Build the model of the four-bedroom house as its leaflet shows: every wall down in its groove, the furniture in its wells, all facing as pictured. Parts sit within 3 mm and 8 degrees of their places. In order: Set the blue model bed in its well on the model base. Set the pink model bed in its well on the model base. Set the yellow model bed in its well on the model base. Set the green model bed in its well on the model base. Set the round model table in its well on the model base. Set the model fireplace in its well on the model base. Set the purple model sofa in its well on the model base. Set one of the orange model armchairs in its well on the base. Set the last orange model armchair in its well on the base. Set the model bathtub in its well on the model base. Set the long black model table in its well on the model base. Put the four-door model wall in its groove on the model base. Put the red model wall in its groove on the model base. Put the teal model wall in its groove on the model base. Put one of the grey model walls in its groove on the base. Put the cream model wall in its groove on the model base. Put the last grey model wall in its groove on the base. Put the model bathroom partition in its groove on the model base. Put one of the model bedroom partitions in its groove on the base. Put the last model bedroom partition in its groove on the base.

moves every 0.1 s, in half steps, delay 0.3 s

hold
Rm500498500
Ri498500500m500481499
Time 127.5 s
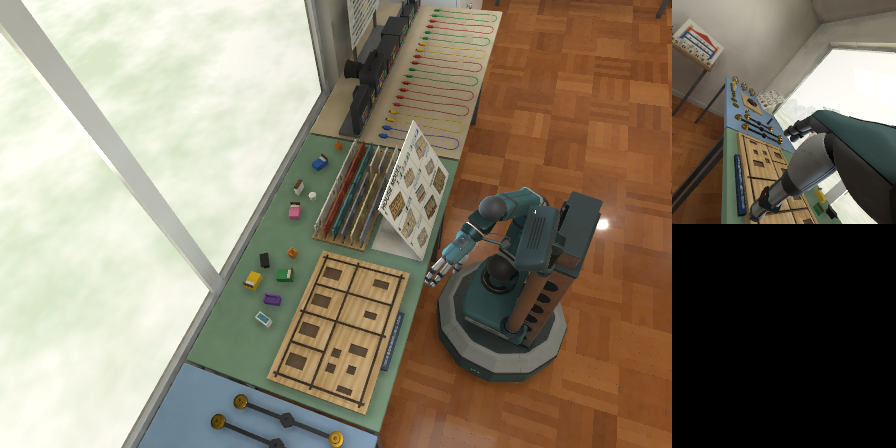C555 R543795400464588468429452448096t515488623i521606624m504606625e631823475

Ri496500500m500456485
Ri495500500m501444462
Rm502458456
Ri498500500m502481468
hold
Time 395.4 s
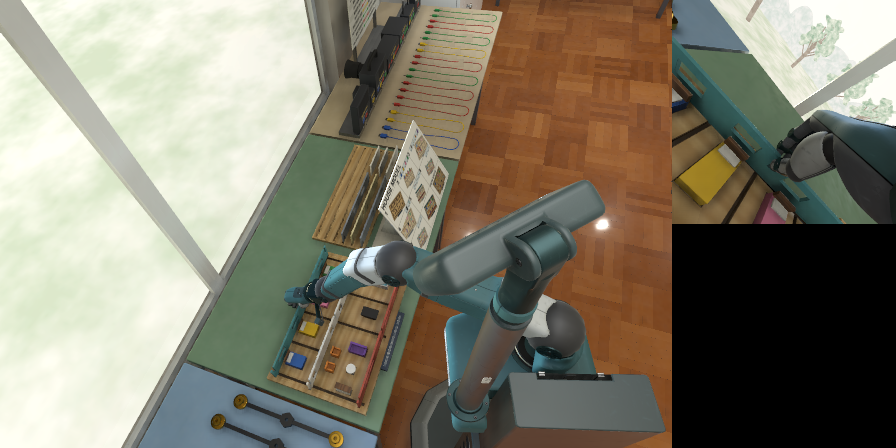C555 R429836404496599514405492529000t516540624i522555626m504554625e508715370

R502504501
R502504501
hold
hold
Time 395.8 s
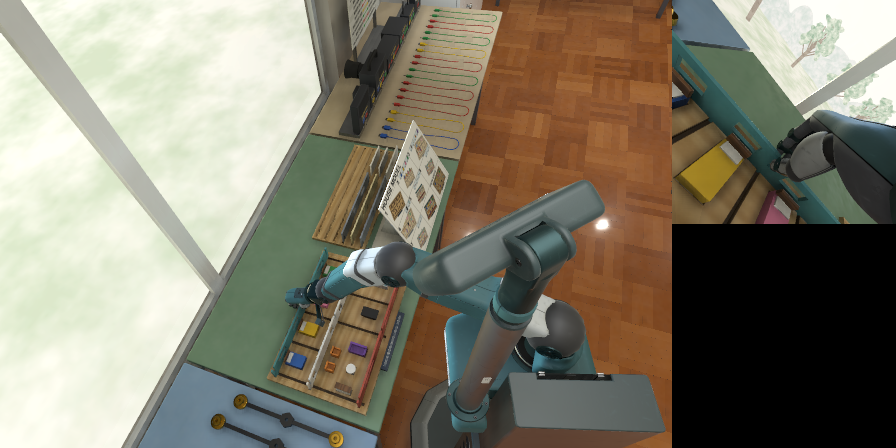C555 R430838405496599514405492529000t516540624i522555626m504554625e508717370

Rt502511496i499493497m500496498
Rt500499500i500499500m500499500
Rt500498500i500502500m500502500
Rt500496500i500504500m500504500
Rt500495500i500506500m500507500
Rt500494500
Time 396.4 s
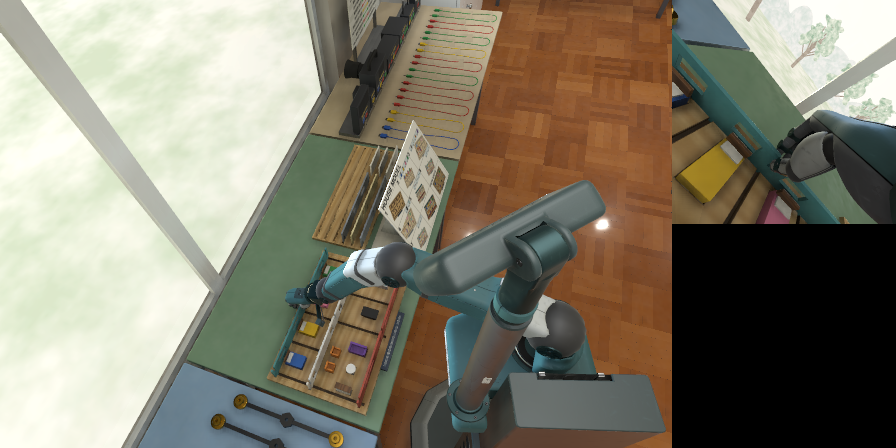C555 R430838405496599514405492529001t516539624i522555626m504555625e508717370

Rt500496500m500503500
Ri499500500
hold
hold
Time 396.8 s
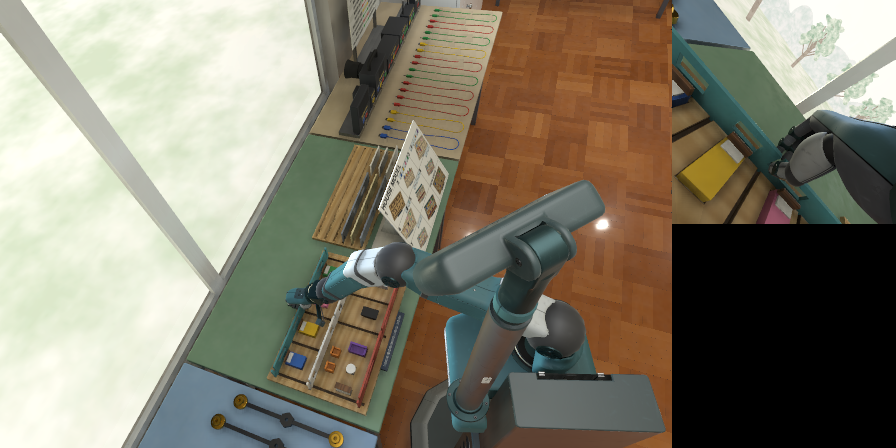C555 R430838405496599514405492529012t516534624i522561626m504561626e508717370

R500472500
R504444502502496496500t499500500
R514426503507486486500
R525418504512474472500
R534414504513464462500
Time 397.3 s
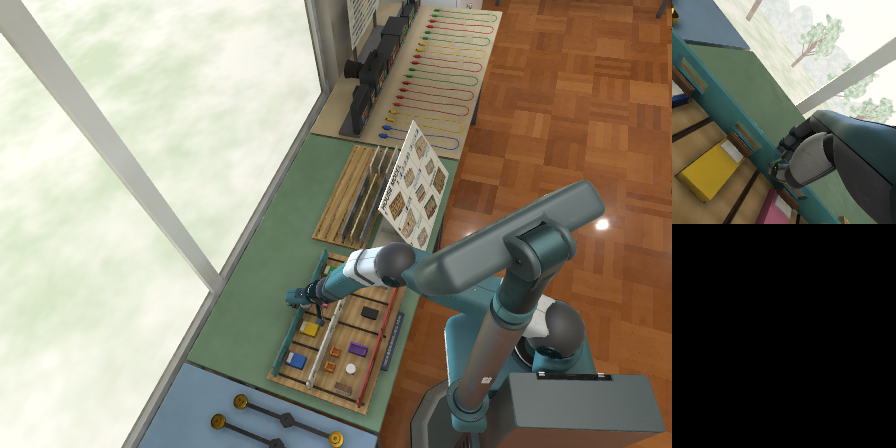C555 R430836405496599514405492529014t516532624i521561626m504562625e508715370

R542410505513458457500
R546410507511454456500
R547410505507450454500
R548410506505448455500
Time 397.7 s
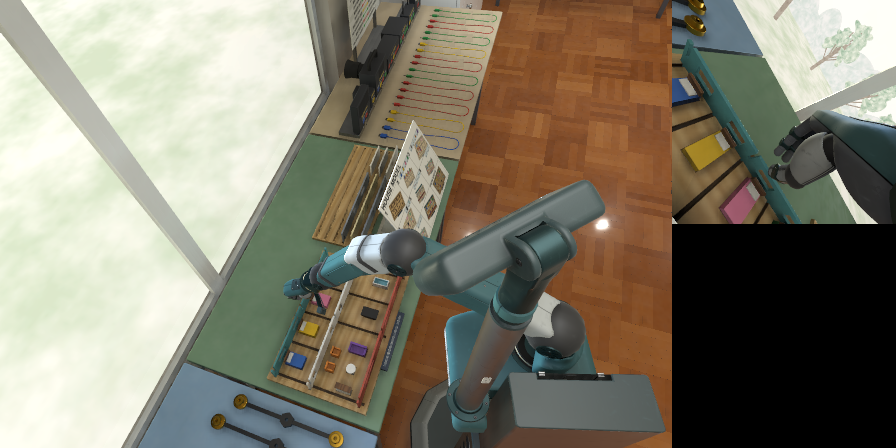C555 R435820406510597522401508512014t515532624i521561626m504562625e512700369

R547410508501448458500
R549408509497448461500
R549410509495448462500
R545420509492452467500
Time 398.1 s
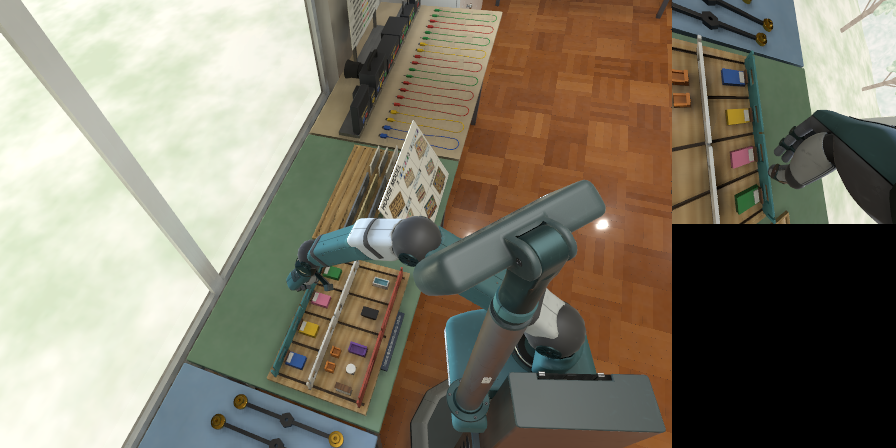C555 R445800407529589535410538479014t515532624i521561626m504562625e518688367

R538432508491460473500
R529448505492470480500
R521466504494480486500
R510484503496490491500
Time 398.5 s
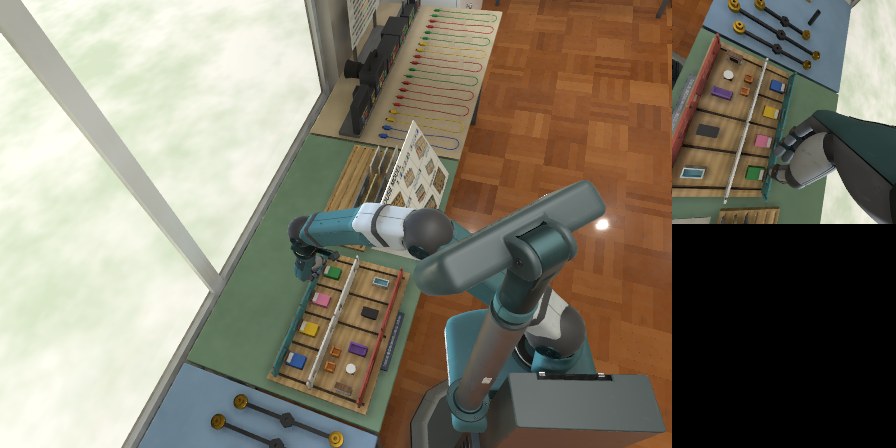C555 R456782409536582545436557448014t515532624i521561626m504562625e523681367

R504494502
hold
hold
B502500497
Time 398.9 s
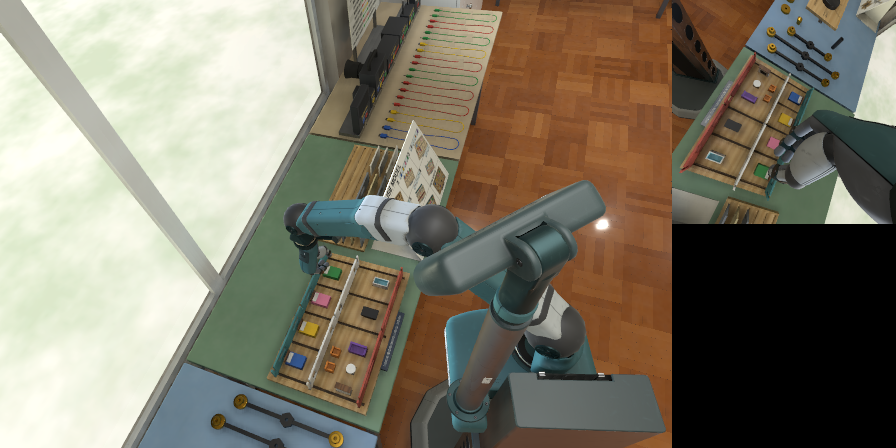C555 R460774410537580548452560436014t515532624i521561626m504562625e524680367

B509500488
B519500475
R503502508 B530499462
B539498451
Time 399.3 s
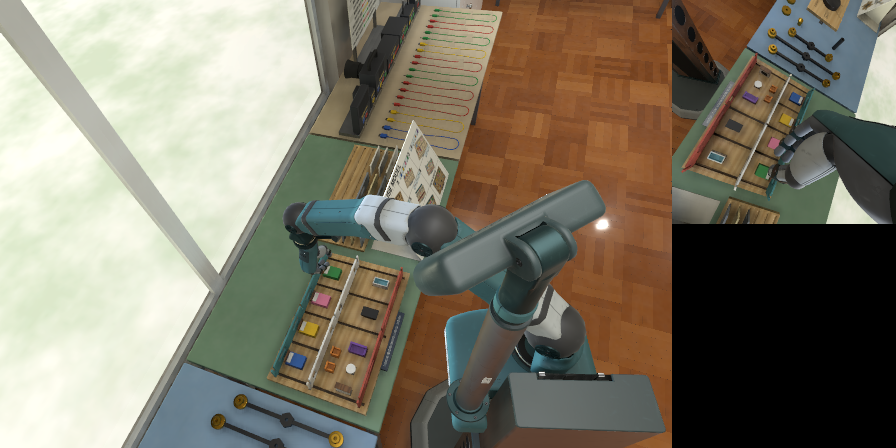C555 R460774410537580547452560436014t515532624i521561626m504562625e524680367

B547498442
R503500503 B553497435
B558496428
R503498503 B561496423
